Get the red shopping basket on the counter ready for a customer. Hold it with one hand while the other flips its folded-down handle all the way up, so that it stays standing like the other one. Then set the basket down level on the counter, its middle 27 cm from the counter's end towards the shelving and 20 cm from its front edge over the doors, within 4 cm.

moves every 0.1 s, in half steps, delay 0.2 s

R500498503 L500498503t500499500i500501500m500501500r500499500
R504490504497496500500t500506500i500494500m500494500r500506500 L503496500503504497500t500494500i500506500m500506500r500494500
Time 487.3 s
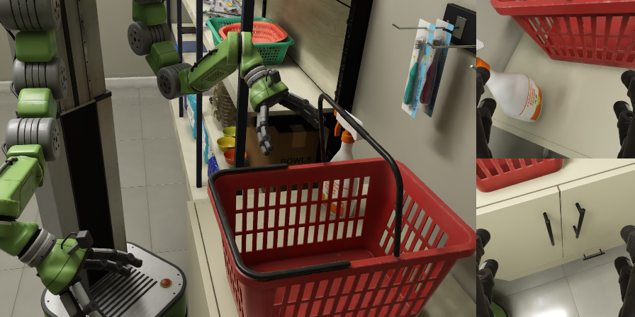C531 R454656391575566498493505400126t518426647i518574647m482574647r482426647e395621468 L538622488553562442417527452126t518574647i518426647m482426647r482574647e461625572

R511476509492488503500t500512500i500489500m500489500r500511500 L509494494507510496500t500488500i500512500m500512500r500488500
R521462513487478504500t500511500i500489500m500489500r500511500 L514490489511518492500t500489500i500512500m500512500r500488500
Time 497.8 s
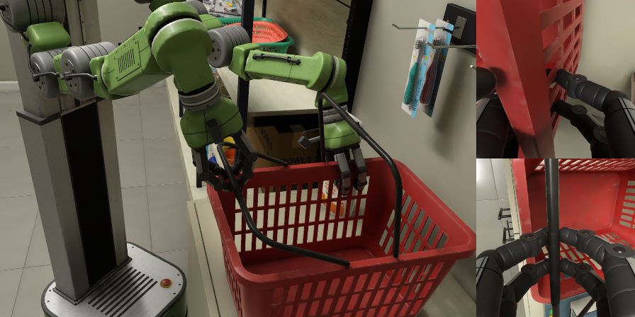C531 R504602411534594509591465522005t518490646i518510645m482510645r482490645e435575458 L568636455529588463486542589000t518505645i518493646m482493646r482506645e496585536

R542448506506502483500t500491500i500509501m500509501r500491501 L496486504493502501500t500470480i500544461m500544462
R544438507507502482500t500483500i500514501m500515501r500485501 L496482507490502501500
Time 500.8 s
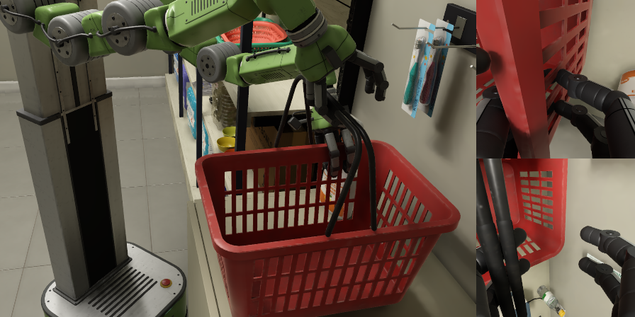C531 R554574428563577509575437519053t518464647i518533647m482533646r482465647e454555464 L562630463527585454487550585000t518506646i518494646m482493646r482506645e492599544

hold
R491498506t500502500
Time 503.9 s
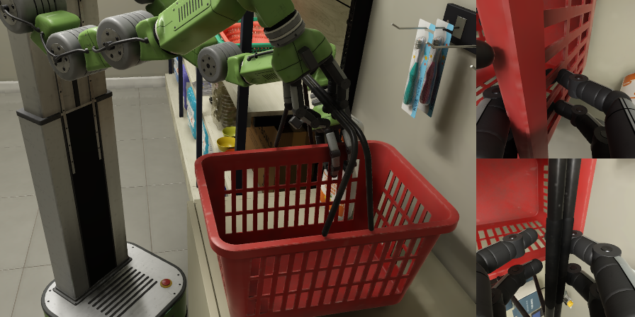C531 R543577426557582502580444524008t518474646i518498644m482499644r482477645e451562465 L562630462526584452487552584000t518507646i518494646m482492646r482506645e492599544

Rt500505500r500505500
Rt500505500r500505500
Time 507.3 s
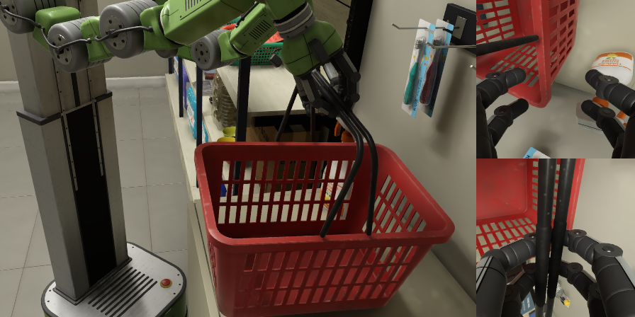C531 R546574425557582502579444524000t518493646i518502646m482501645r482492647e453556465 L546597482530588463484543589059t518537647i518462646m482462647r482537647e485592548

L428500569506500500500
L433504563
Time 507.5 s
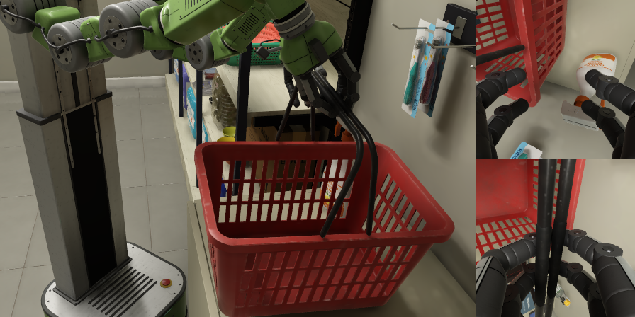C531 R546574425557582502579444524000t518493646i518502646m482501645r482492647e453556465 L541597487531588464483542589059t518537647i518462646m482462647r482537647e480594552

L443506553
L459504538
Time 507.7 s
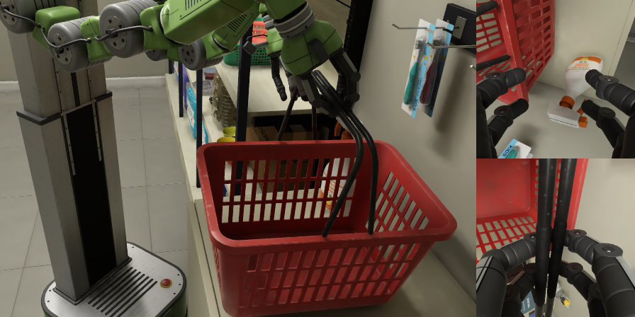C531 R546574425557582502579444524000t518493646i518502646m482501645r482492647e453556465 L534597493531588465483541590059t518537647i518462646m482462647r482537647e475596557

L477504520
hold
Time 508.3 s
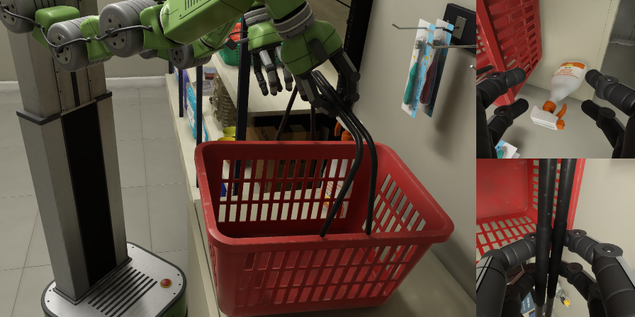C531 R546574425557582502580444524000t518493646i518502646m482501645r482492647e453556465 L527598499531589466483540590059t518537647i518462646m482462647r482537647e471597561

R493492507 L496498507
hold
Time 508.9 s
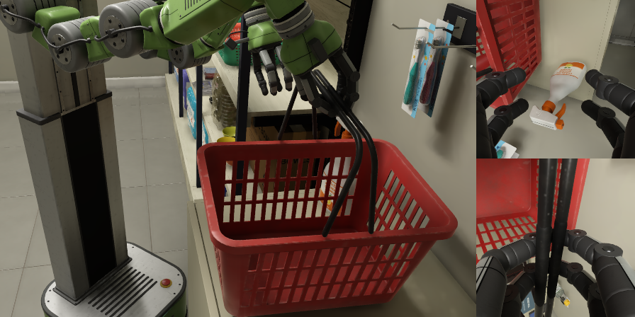C531 R546574426557582502580444524000t518493646i518502646m482501645r482492647e453556465 L527598500530589466483540590059t518537647i518462646m482462647r482537647e471597561

R494496508497502500500t500532477
R494494514496504499500
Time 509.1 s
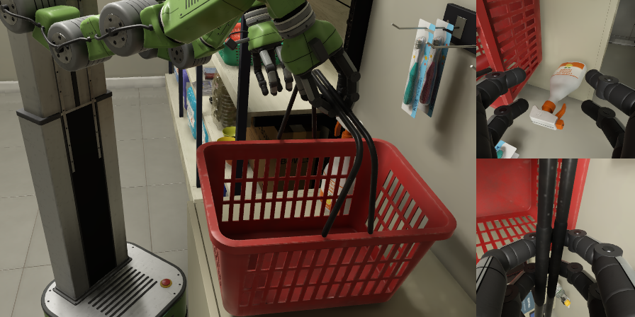C531 R546574425557582502580445524000t518493646i518502646m482501645r482492647e453556465 L527598500530589466483540590059t518537647i518462646m482462647r482537647e471597561

R496496521494508500500
R496494527494512500500 L497498506
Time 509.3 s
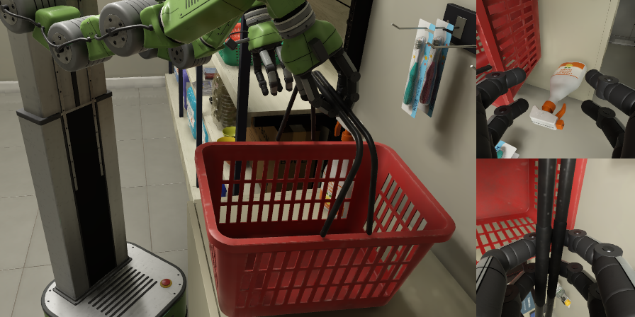C531 R546574426557582500580445524000t518493646i518502646m482501645r482492647e453558466 L527598500530589466483540590059t518537647i518462646m482462647r482537647e471597561

R496496533494516500500
R497496537494516500500
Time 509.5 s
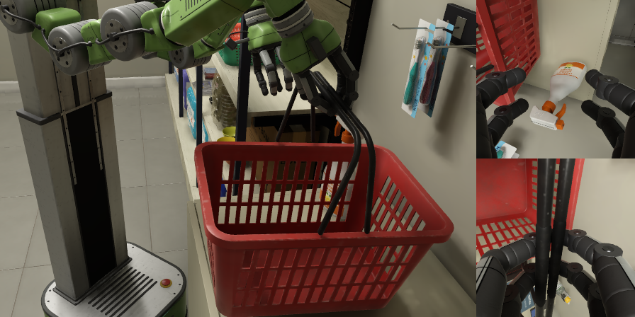C531 R546574427557582497580445522000t518493646i518502646m482501645r482492647e453560468 L527598500530589466483540590059t518537647i518462646m482462647r482537647e471597561

R497496540496518501500
R497496540499518501500
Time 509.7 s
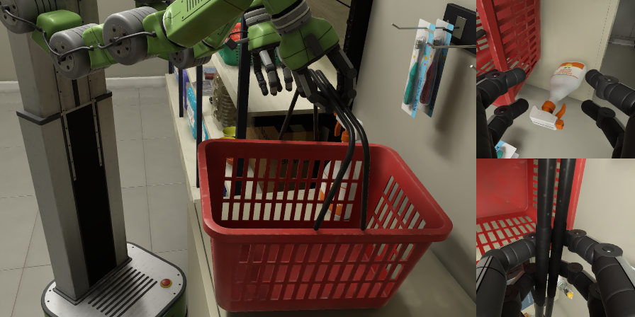C531 R546574430557582492581445518000t518493646i518502646m482501645r482492647e453564471 L527598500530589466483540590059t518537647i518462646m482462647r482537647e471597561

R497498540500518503500
R497498537500516503500
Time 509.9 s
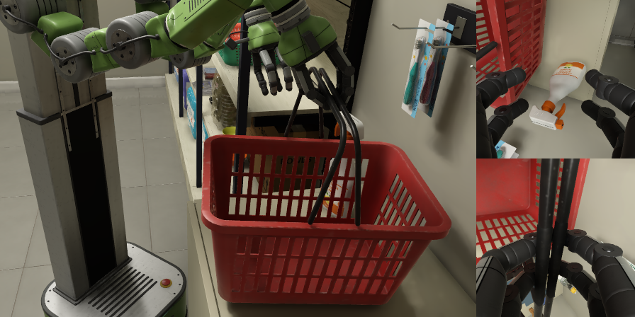C531 R546575434557582488582445514000t518493646i518502646m482501645r482492647e454566475 L527598500530589466483540590059t518537647i518462646m482462647r482537647e471597561

R497500534500514500500
R496504530500512500500
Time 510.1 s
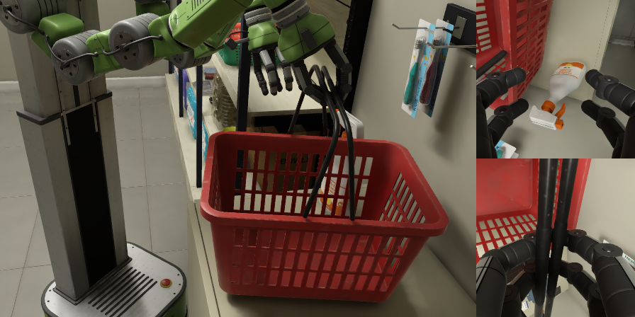C531 R546575438555582484583446509000t518493646i518502646m482501645r482492647e454567478 L527598500530589466483540590059t518537647i518462646m482462647r482537647e471597561

R496506524500508500500
R496504516
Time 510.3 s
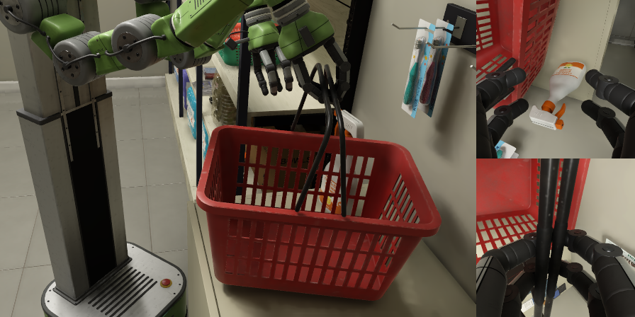C531 R547576440555582482583445505000t518493646i518502646m482501645r482492647e454569480 L527598500530589466483540590059t518537647i518462646m482462647r482537647e471597561

R496512510
R494518506
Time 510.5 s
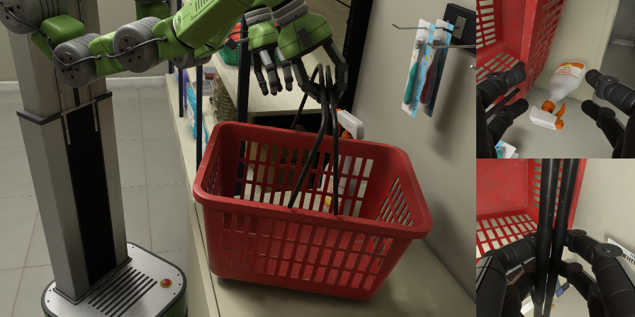C531 R547577442554582480583445502000t518493646i518502646m482501645r482492647e454570481 L527598500530589466483540590059t518537647i518462646m482462647r482537647e471597561

R494520503
R496514501
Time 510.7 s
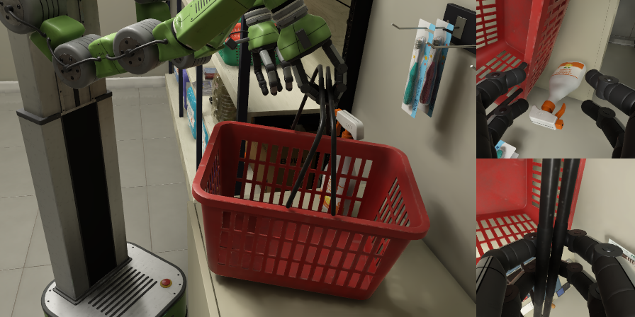C531 R547579443554582480584445502000t518493646i518502646m482501645r482492647e454572482 L527598500530589466483540590059t518537647i518462646m482462647r482537647e471597561

R496510501
hold
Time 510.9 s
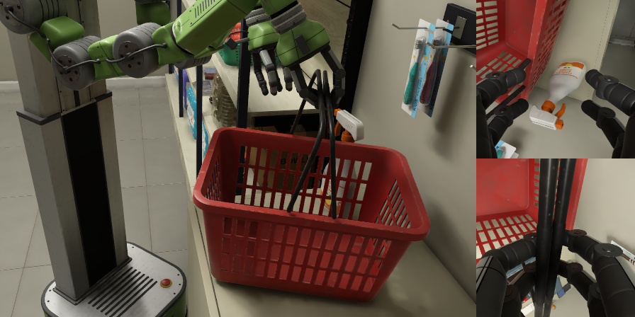C531 R546581443554582480583445503000t518493646i518502646m482501645r482492647e453574482 L527598500530589466483540590059t518537647i518462646m482462647r482537647e471597561

hold
hold
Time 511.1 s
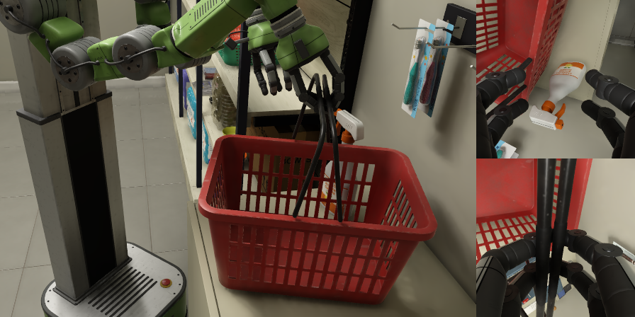C531 R546582443554581480583445503000t518493646i518502646m482501645r482493647e453574482 L527598500530589466483540590059t518537647i518462646m482462647r482537647e471597561

R501498501501500501500t500528481i500460468m500463470r500542467
R507500499506502500500t500513494i500481490m500482490r500521490
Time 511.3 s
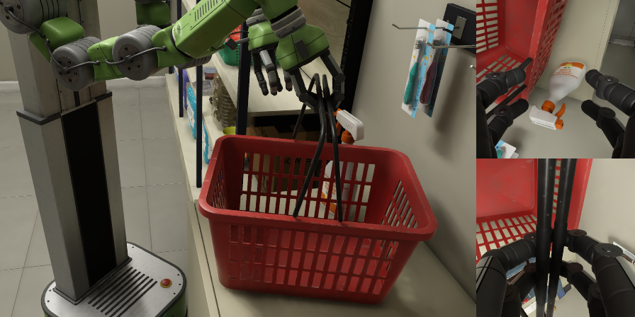C531 R546582443554582480584445503000t518493646i518502646m482501645r482493647e453574482 L527598500530589466483540590059t518537647i518462646m482462647r482537647e471597561

R510500499507502499500t500499500i500500501m500500501r500501500
R510500499507500499500t500499500i500501500m500501500r500499500
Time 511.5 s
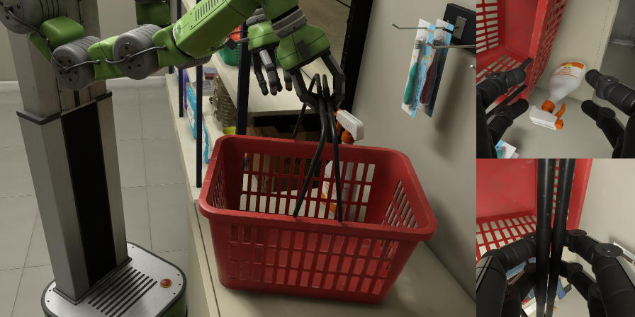C531 R547582443554582481584445501000t518493646i518502646m482501645r482492647e454573481 L527598500531589466483540590059t518537647i518462646m482462647r482537647e471597561

R513498499508500500500t500499499i500501499m500501499r500499499
R513498499508500500500t500499499i500502499m500501499r500500499
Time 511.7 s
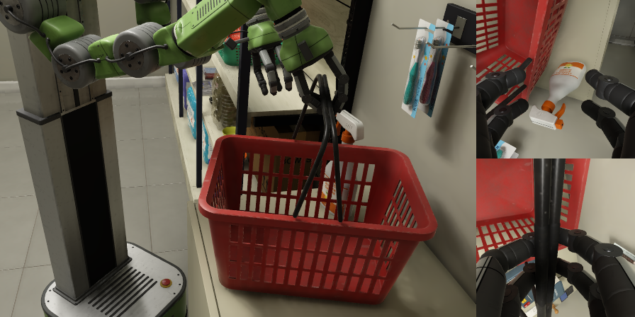C531 R549582443554582483583445500000t518490647i518504647m482503646r482490648e455572480 L527598500531589466483540590059t518537647i518462646m482462647r482537647e471597561

R516498499510500499500t500497499i500504499m500504499r500497499
R516498499510502499500t500491500i500513500m500513501r500491499
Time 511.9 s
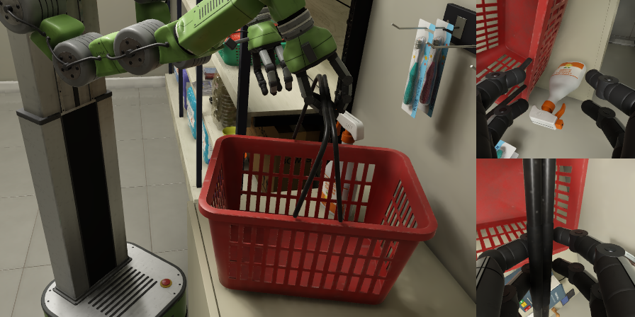C531 R550582442554583486584445498000t518489647i518504646m482503645r482489648e455569479 L527598500531589466483540590059t518537647i518462646m482462647r482537647e471597561

R516496499510502499500t500484500i500518501m500518502r500486499
R516496499510500499500t500478499i500521501m500521501r500484499
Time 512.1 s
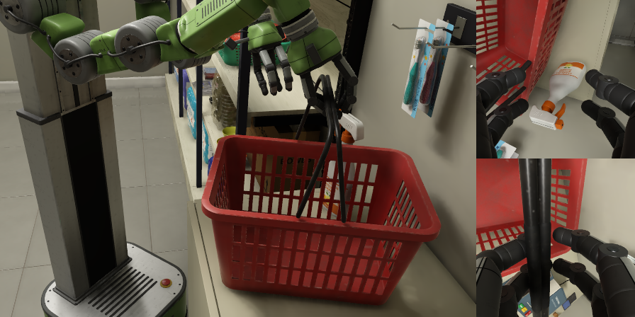C531 R553582442554583489583445495013t518483646i518511646m482510645r482484647e456567478 L527598500531589466483540590059t518537647i518462646m482462647r482537647e471597561

R516498499508500500500t500478499i500520501m500521501r500483500
R513500499507500499500t500484500i500519500m500520500r500483500
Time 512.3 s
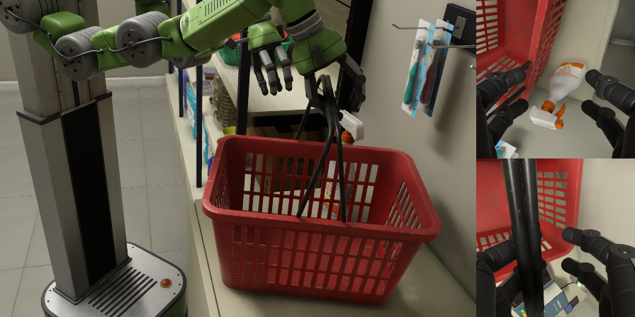C531 R554582442555583491583445494033t518472646i518521647m482520646r482477647e457564477 L527598500531589466483540590059t518537647i518462646m482462647r482537647e471597561

R513498499t500489501i500517500m500518500r500484500
R511498500501500499500t500496501
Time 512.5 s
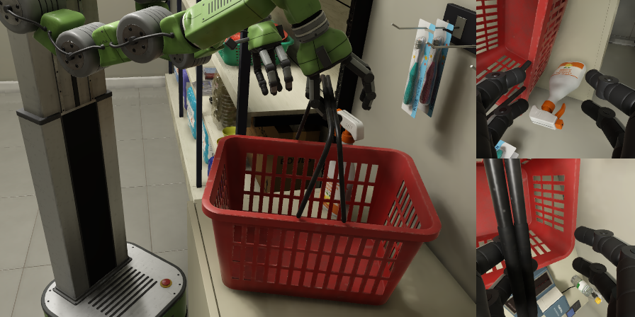C531 R556582442555583494583445492061t518458646i518535647m482535647r482464647e458562477 L527598500531589466483540590059t518537647i518462646m482462647r482537647e471597561

R507496501
R503498503m500503500
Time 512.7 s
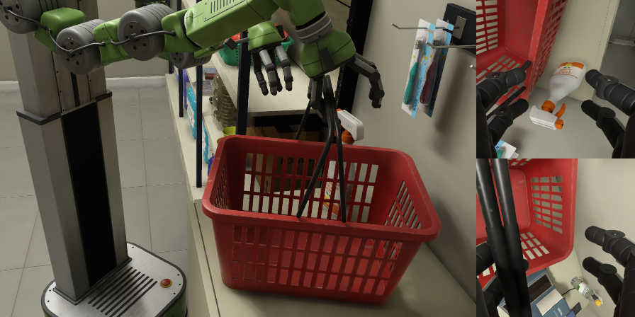C531 R558582441555583494583445492071t518455647i518542647m482541647r482458647e459560476 L527598500531589466483540590059t518537647i518462646m482462647r482537647e471597561

hold
R494500503
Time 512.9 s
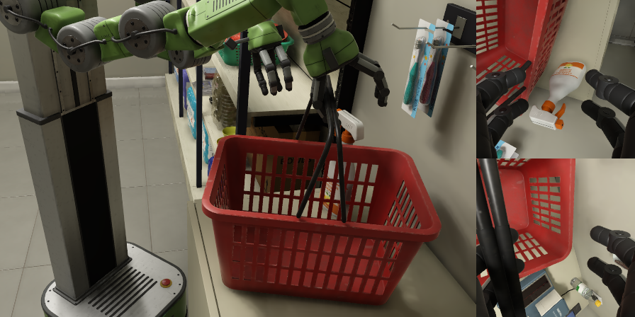C531 R558582441555583494583445491072t518455647i518543647m482544647r482456647e459560476 L527598500530589466483540590059t518537647i518462646m482462647r482537647e471597561

R476502504
R455504505
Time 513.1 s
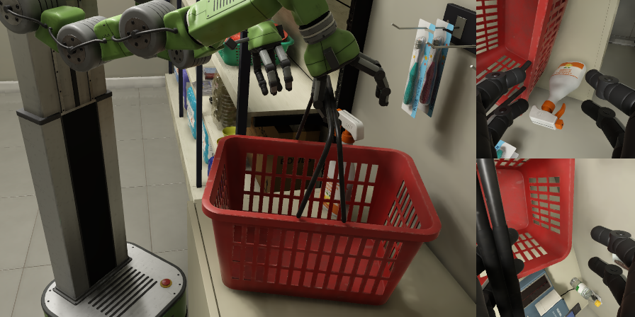C531 R558582441555583494583445492072t518455647i518544647m482544647r482456647e459560476 L527598500530589466483540590059t518537647i518462646m482462647r482537647e471597561

R432502511 Le497492503
R414494515e458554508
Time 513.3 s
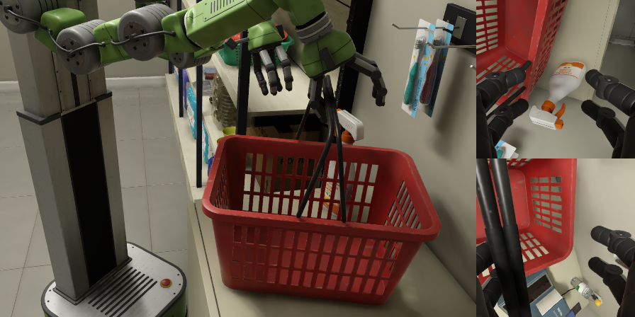C531 R554583442555583494583444492072t518455647i518544647m482544647r482456647e457564476 L527598500530589466483540590059t518537647i518462646m482462647r482537647e471597561

R408486518e456546507 Le501496499
R408482518
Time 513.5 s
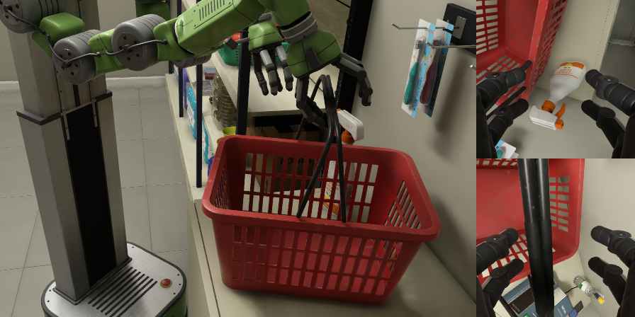C531 R546582443556583494582444492072t518456647i518544647m482544647r482456647e452570478 L527598500530589466483540590059t518537647i518462646m482462647r482537647e470596562

R412474519
R416472521
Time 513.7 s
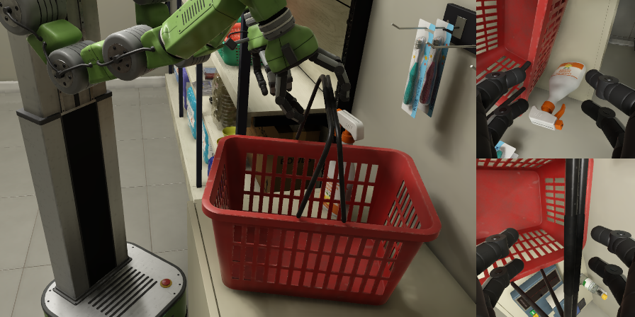C531 R535580445556583493582444492072t518456647i518544647m482544647r482456647e447574479 L527598500530589466483540590059t518537647i518462646m482462647r482537647e470596562

R425472518
R433474518
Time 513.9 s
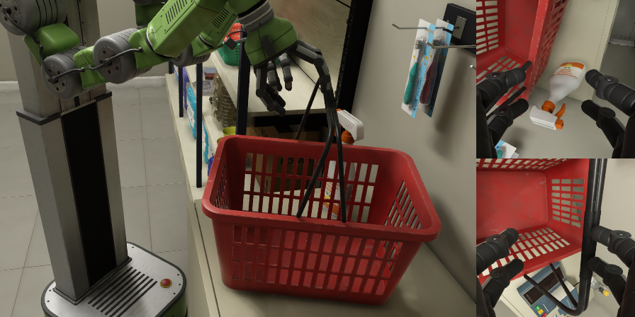C531 R529578447556583493582444492072t518456647i518544647m482544647r482456647e442576480 L527598500530589466483540590059t518537647i518462646m482462647r482537647e470596562

R446478514
R460484511
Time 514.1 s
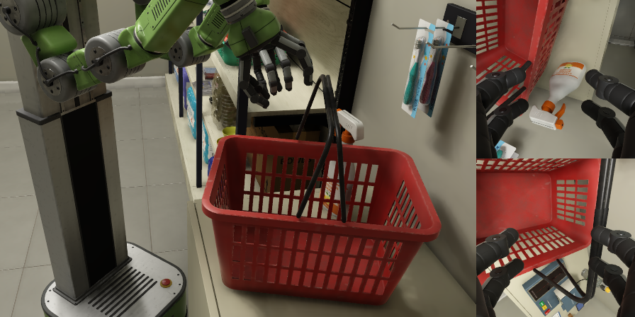C531 R520575449556583494582444492072t518456647i518544647m482544647r482456647e438576481 L527598500530589466483540590059t518537647i518462646m482462647r482537647e470596562

R477492506
hold
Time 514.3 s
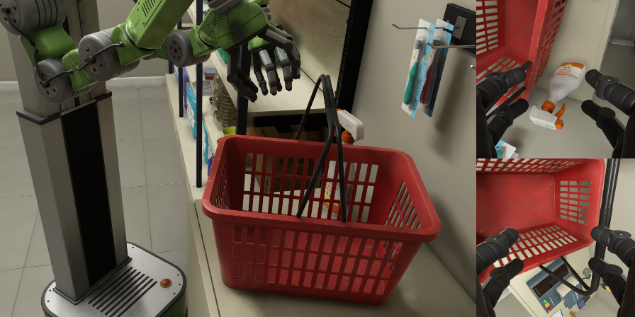C531 R518573449556583494582444491072t518456647i518544647m482544647r482456647e435575482 L527598500530589466483540590059t518537647i518462646m482462647r482537647e470596562

hold
hold
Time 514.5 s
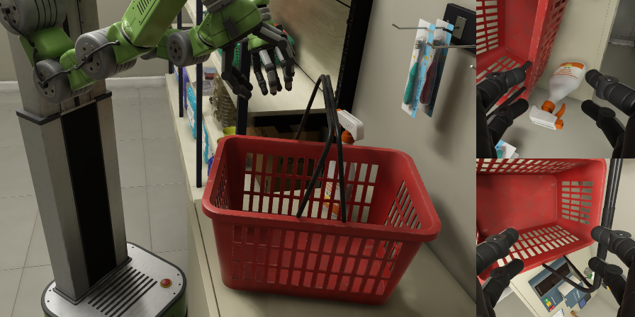C531 R517573450555583494583444491072t518456647i518544647m482544647r482456647e435575482 L527598500530589466483540590059t518537647i518462646m482462647r482537647e470596562

R497498503
hold
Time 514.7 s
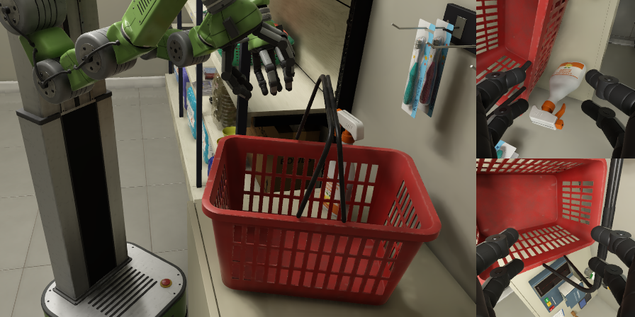C531 R517573449555583494583445491072t518456647i518544647m482544647r482456647e435575482 L527598500530589466483540590059t518537647i518462646m482462647r482537647e470596562

hold
hold
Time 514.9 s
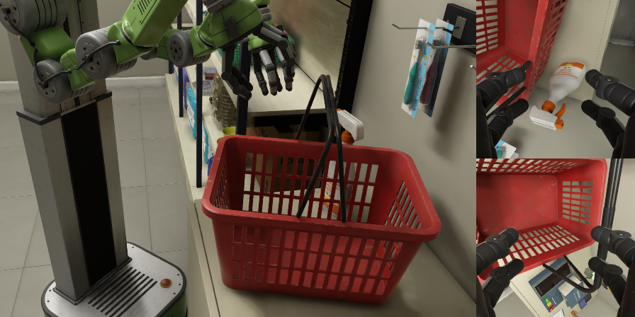C531 R517573450555583494583445491072t518456647i518544647m482544647r482456647e435575482 L527598500530589466483540590059t518537647i518462646m482462647r482537647e470596562

hold
hold
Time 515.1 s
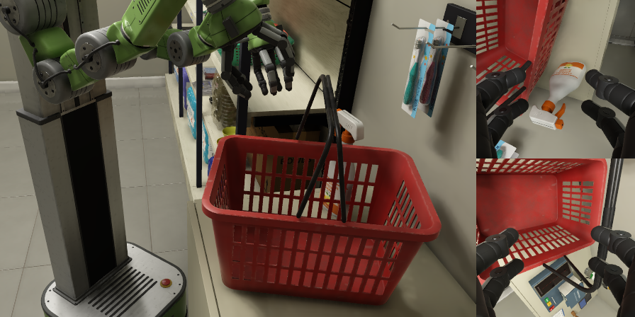C531 R517573450555583494583445491072t518456647i518544647m482544647r482456647e435575482 L527598500531589466483540590059t518537647i518462646m482462647r482537647e470596562

hold
hold
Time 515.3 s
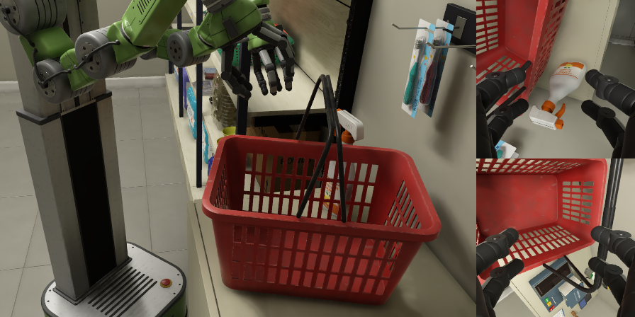C531 R517573450555583494583445491072t518456647i518544647m482544647r482456647e435575482 L527598500530589466483540590059t518537647i518462646m482462647r482537647e470596562

hold
hold
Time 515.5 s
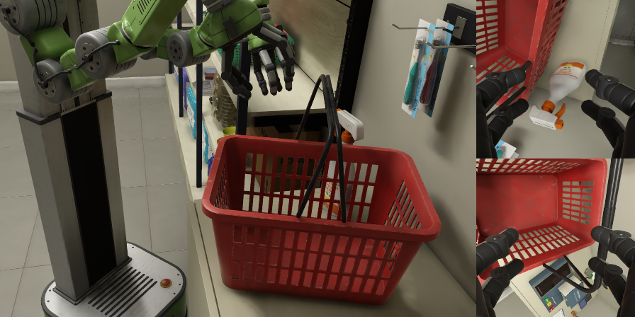C531 R517573450555583494583445491072t518456647i518544647m482544647r482456647e435575482 L527598500530589466483540590059t518537647i518462646m482462647r482537647e470596562

done
